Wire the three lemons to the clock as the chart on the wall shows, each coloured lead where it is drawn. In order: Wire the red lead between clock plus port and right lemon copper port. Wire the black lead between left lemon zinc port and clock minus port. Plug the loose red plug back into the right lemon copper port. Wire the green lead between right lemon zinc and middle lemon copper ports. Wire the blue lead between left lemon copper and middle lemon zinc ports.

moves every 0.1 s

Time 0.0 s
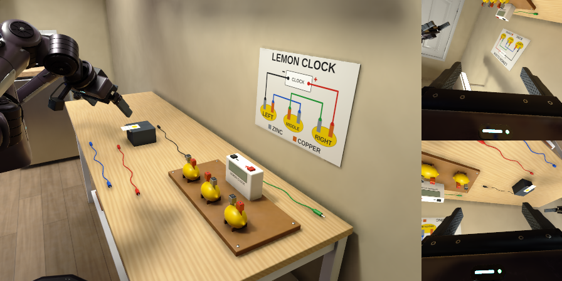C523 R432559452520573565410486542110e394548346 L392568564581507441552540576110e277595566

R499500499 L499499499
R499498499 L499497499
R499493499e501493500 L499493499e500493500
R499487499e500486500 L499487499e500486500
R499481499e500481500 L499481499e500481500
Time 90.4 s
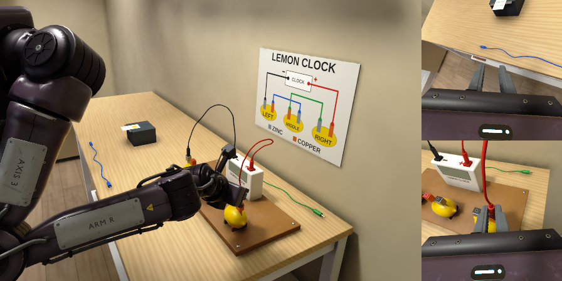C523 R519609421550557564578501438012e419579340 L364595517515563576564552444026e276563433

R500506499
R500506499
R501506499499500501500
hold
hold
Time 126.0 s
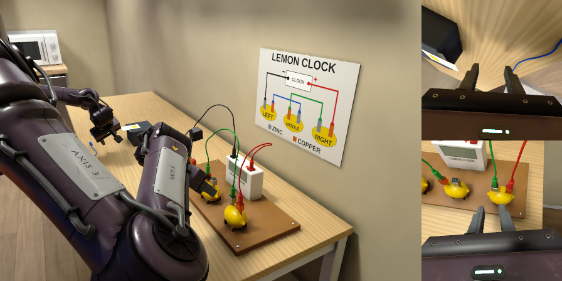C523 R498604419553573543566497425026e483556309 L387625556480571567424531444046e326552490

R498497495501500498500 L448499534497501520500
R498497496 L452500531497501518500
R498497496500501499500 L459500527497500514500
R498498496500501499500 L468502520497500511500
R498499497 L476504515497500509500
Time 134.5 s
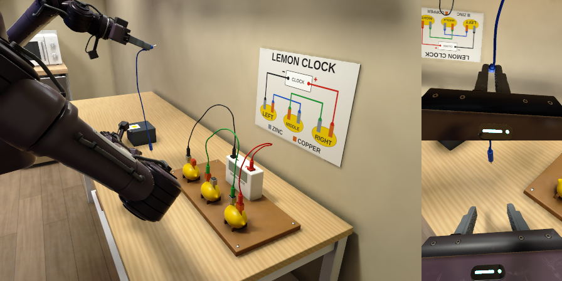C523 R434621489517566574597500478056e470574372 L450524509581542541454500589012e332529500

hold
hold
hold
hold
hold
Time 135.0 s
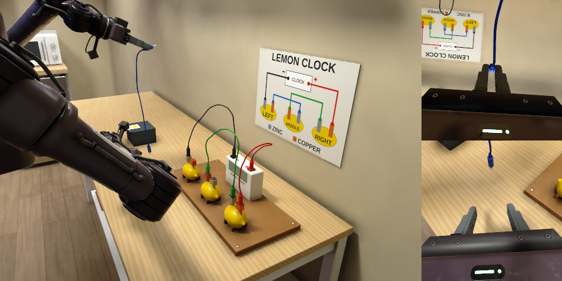C523 R434621489517566574597500478056e470574372 L450524509581542541454500589012e332529500

hold
hold
hold
hold
hold
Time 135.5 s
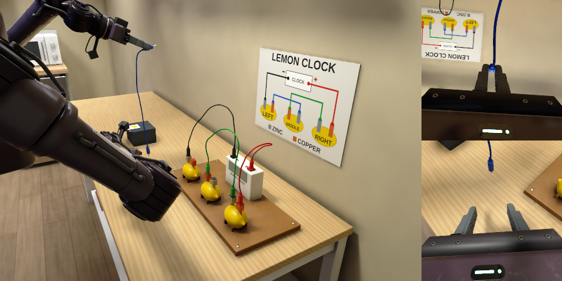C523 R434621489517566574597500478056e470574372 L450524509581542541454500589012e332529500

hold
hold
hold
hold
hold
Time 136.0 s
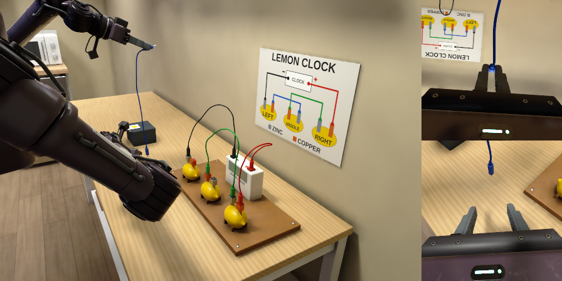C523 R434621489517566574597500478056e470574372 L450524509581542541454500589012e332529500

hold
hold
hold
hold
hold
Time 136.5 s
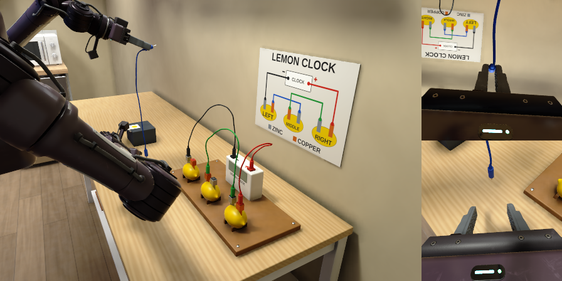C523 R434621489517566574597500478056e470574372 L450524509581542541454500589012e332529500

hold
hold
hold
hold
hold
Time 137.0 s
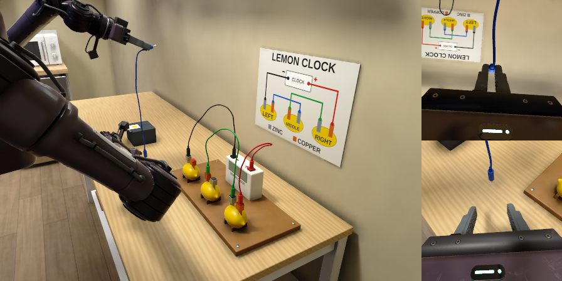C523 R434621489517566574597500478056e470574372 L450524509581542541454500589012e332529500

hold
hold
hold
hold
hold
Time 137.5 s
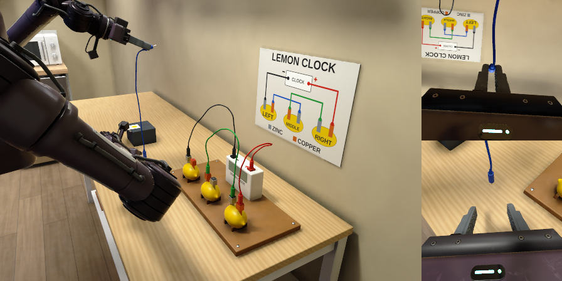C523 R434621489517566574597500478056e470574372 L450524509581542541454500589012e332529500

hold
hold
hold
hold
hold
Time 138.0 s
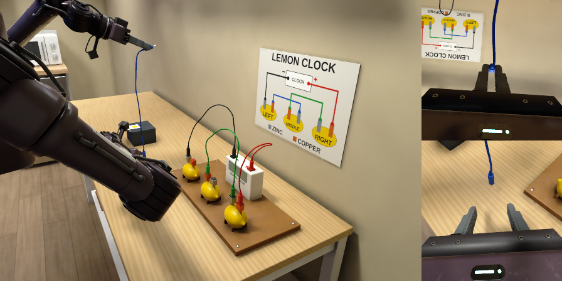C523 R434621489517566574597500478056e470574372 L450524509581542541454500589012e332529500

hold
hold
hold
hold
hold
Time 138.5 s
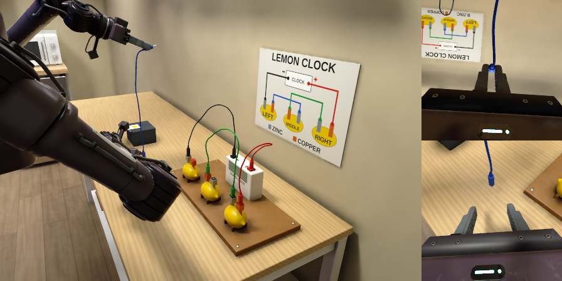C523 R434621489517566574597500478056e470574372 L450524509581542541454500589012e332529500

hold
hold
hold
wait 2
R502499508501500500495
R504498517
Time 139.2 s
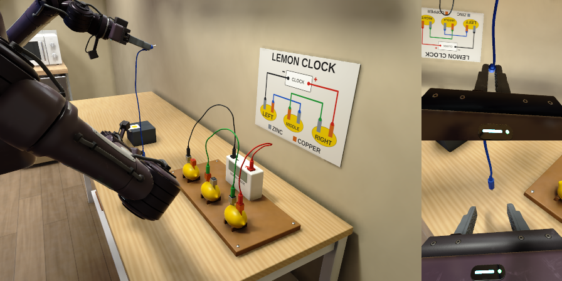C523 R434621492517565574597500477056e470574373 L450524509581542542454500589012e332529500

R505498520502500499500
R505499519
R506498519502500500500
R506497518502500500500
R504498515
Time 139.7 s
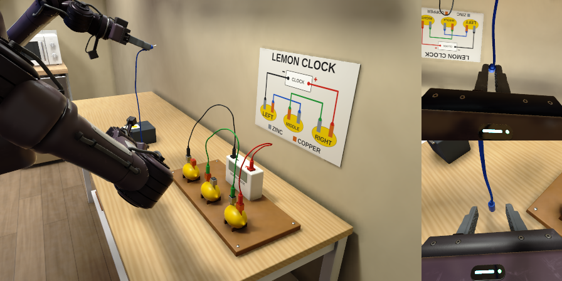C523 R438621504518563576597500477051e466572380 L450524509581542541454500589012e332529500

R503498511501500500500
R501498505
R501499500
hold
R500499498500500500460
R500499499500500500460
R500499499501500500460
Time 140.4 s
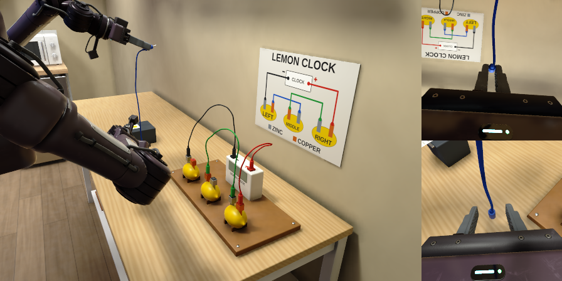C523 R438620506518562576597500477044e465572382 L450524509581542541454500589012e332529500

R500499499501500500460
R500499498500500500471
hold
hold
hold
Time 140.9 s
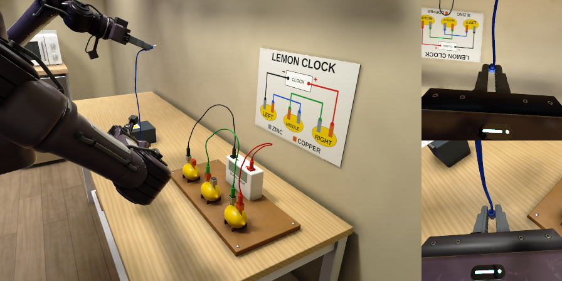C523 R438620506518562576597500477012e465572382 L450524509581542541454500589012e332529500

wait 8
R500498499
hold
hold
hold
R502498497500500499500 L502510499497498498500
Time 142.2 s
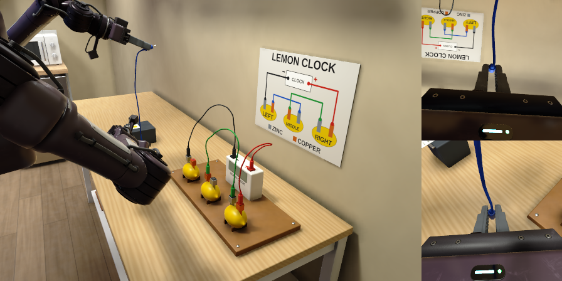C523 R438620506518562576597500477011e465572382 L450524509581542541454500589012e332529500

R505496494501500498500 L505523501492496496500
R510493486502499497500e515496490 L511529502485492493500
R516488478503498497500e523495482 L516530502478488490500
R519481471503498496500e527494475 L520528498473486487500
R519475465503499496500e527493471 L520524493471485486500
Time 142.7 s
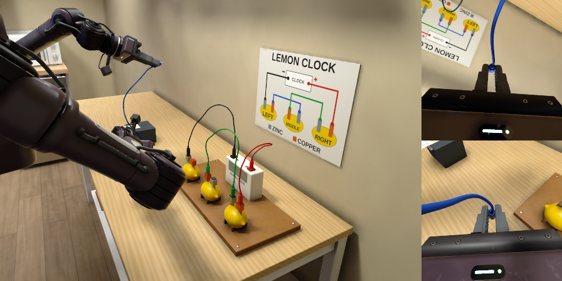C523 R444616499519559578598496479011e474570373 L456538511580544541444531577012e334537499

R516471463503500497500e525491469 L517520488470485486500
R514468462502501498500e522490468 L514517484469484486500
R513466462502502498500 L511516480468484487500
R514467464501502499500 L511516478468484488500
R515468465501503500500 L511516477469483489500
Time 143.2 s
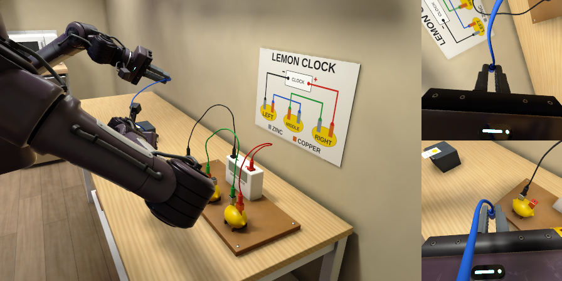C523 R453598477523555581597492478011e486564354 L465550502579548537443580518012e344548497

R516470466500505500500 L510518476469482490500
R517473468500506501500 L509519476469481490500
R518477470500506502500 L509520477469481491500
R520483472499507502500e497503475 L509522478469480491500
R523488475498508502500 L509525480469478492500
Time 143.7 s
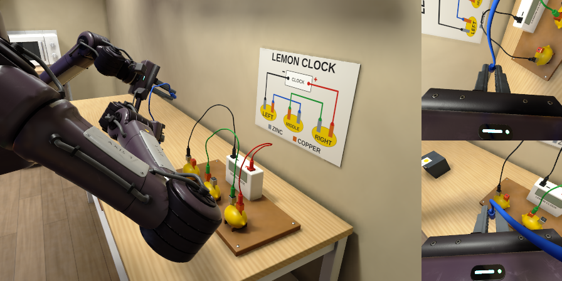C523 R463584460530556578594495467011e487564338 L470562490576556535465579450012e357560491

R526494479498508502500 L510527483470477493500
R528500482498509503500 L511529486472477494500
R531506485498510503500 L511532489472476494500
R534512488498510503500 L512534491473474494500
R538520493498510503500 L514537495474473494500
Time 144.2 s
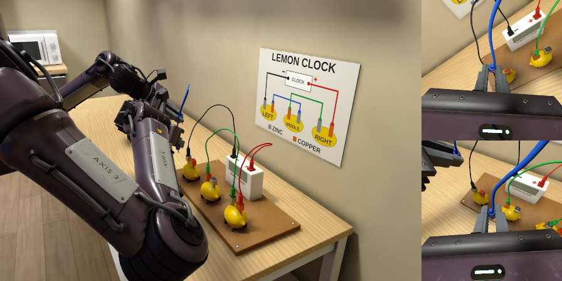C523 R479586450539560570588498452011e482567329 L477579483567566534507540409012e367573479

R541527497498511502500e505493496 L515540499476473495500
R540529502498510502500e507493502 L513538503480476496500
R535528506498507502500 L511535504484480496500
R526524508499505501500 L507528504489485497500
R518518508500504500500 L504521504493490498500
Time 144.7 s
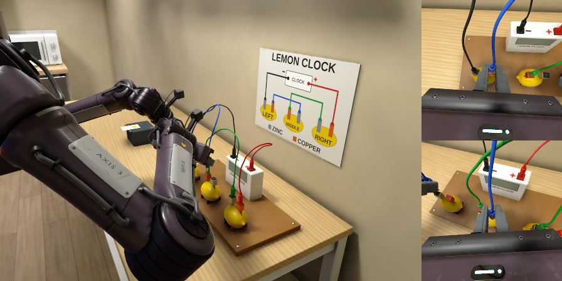C523 R500601452547564560579500439011e484565329 L484600483556575535547505412012e369577473

R511511507500502500500 L502515503496494498500
R507506506 L500510501498497498500
R503503503
hold
L499499499
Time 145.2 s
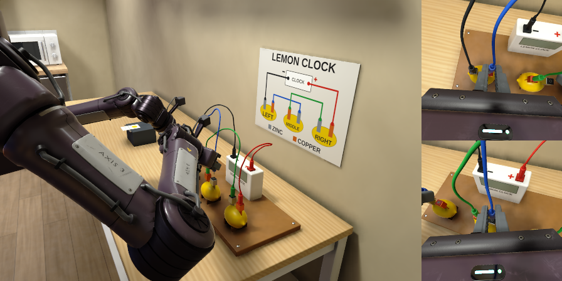C523 R504605455548564559578500437011e484566332 L485605484556575535553500415012e368577474

hold
hold
hold
R498499501 L498499501
hold
hold
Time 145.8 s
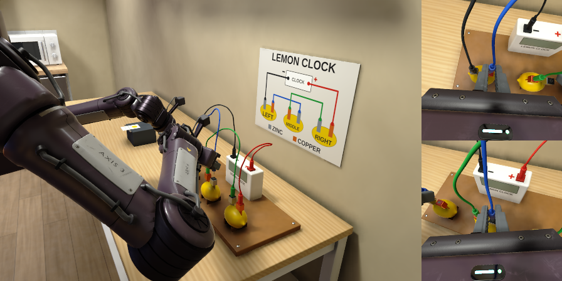C523 R504605455548564559578500437011e484566332 L485605485556575535553500415012e368577474

hold
R499503499 L499504500499500501500
R499507500 L498508501498500501500
R499508500 L498508500
R498507500 L498506500
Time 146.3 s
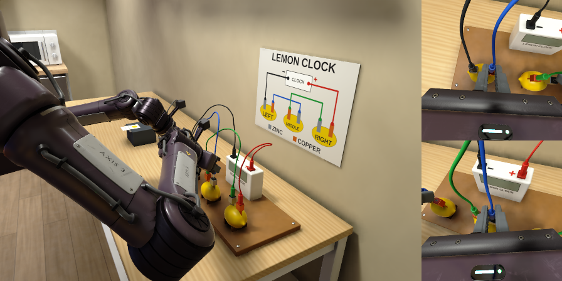C523 R504607455548565559578500437011e484566332 L485608485555577533553499415012e367577474

R499506499 L499506500
R499506499 L499507500
R499508499 L499507500
R499510500 L499509500
R499512500499500500500 L500511500
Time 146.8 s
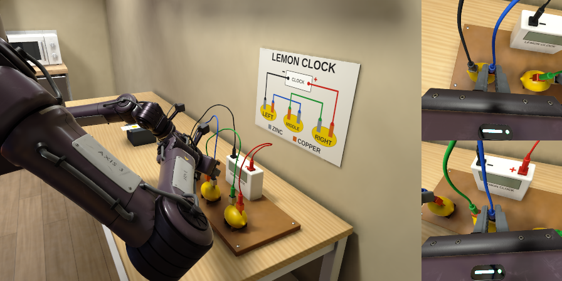C523 R504610455549564560578500437011e484566332 L485611485556576534553499415012e366576475

R499513500 L499512500
R499515500 L500514500
R499515500 L500515500
R499514499
hold
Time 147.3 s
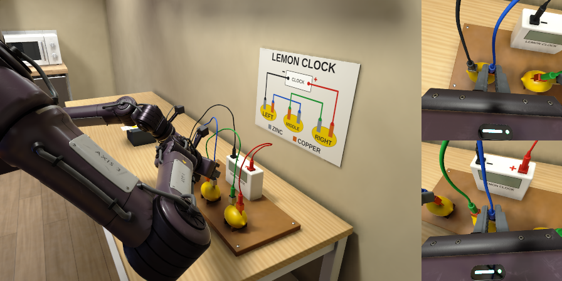C523 R504612455549563560577500437011e484566333 L485612485556575534553499415012e366576476

L499512500
hold
R499513500 L499511500
R499508500 L499507500
R499503499498500501514 L499502500499501503514
R499502499e502498501
hold
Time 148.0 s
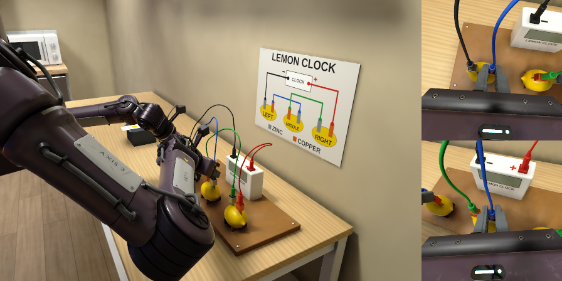C523 R504612455549564559577500437011e485566333 L485612485555577533552500415012e367577475

L499501500
L499501500
R499499500
R497497498 L497498498
R492489492 L494496496
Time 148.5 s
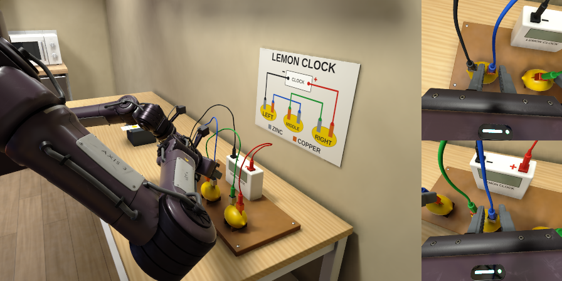C523 R503612454549564559577499437025e485566333 L484612485555577533552500415026e366577475

R487481485 L491494495
R482471478 L487492492
R478464473 L484492489
R477461471 L483490489e491503497
R477463472500500500525e485509487 L483491490500500500525
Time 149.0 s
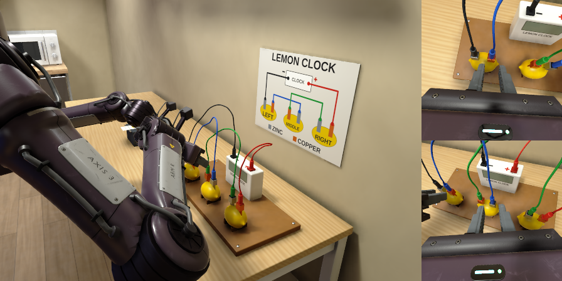C523 R492594441549564560578500437025e483564322 L477608480555577533552500415026e361579473

R480469477e479520495 L486492493
R485476482e472528504 L490494494
R493487490e479522507 L494497496
R498496496e491509505
Re498502504
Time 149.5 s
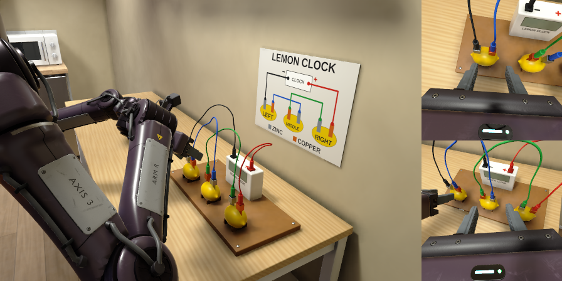C523 R487585435549564559578500437050e473573321 L473606478555577533552500415051e358581471

hold
hold
hold
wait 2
L499500499
hold
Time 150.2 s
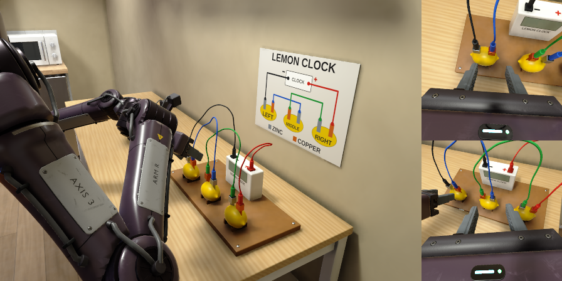C523 R487585435549564559578500437050e473573321 L473606478555577533552500415051e358581471

hold
hold
B496501500
B485503500
B470507500
B457510499
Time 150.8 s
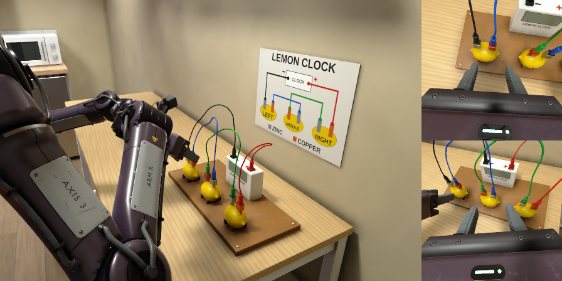C523 R483586432548565559578500437050e468573318 L469607475554577533552500415051e352581468

B450511499
B448511499
B453511500
B463509500
B478505500
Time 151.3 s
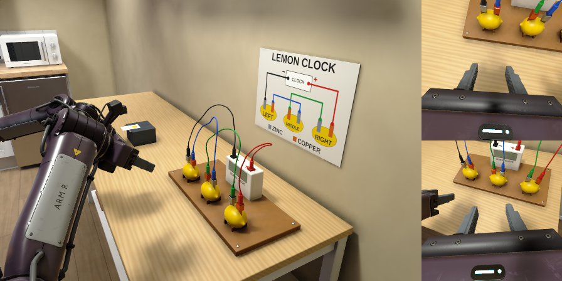C523 R458585419549564559577499437050e444573306 L445605462555577533552500415051e330580456

hold
hold
hold
hold
hold
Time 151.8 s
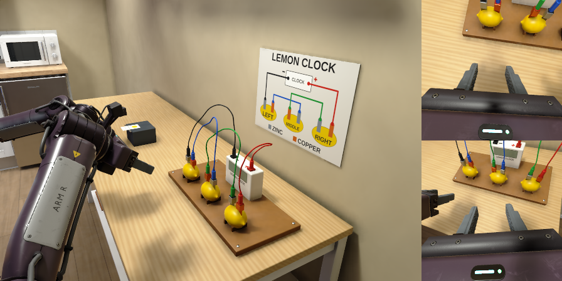C523 R458586419549564559577500437050e443573305 L444606462554577533552500415051e328580455

hold
hold
hold
hold
hold
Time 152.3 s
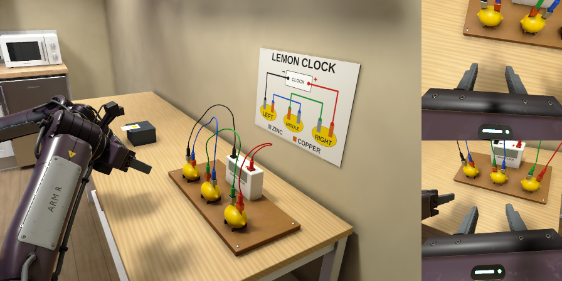C523 R456585418549564559577500437050e443573304 L443606461555577533552500415051e328580455

hold
hold
hold
hold
hold
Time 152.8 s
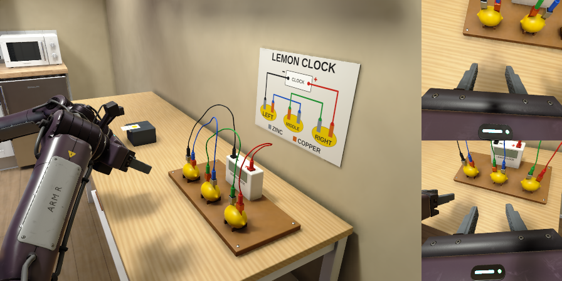C523 R456585418549564559577500437050e443573304 L443606461555577533552500415051e328580455

hold
hold
hold
hold
hold
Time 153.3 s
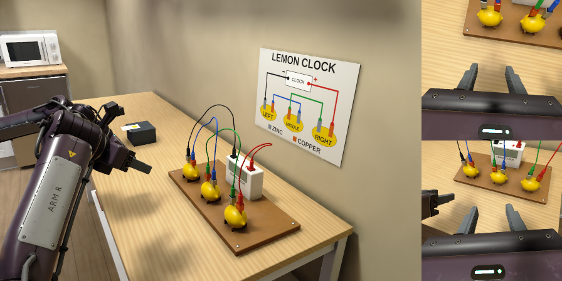C523 R456585418549564559577500437050e443573304 L443606461555577533552500415051e328580455

done
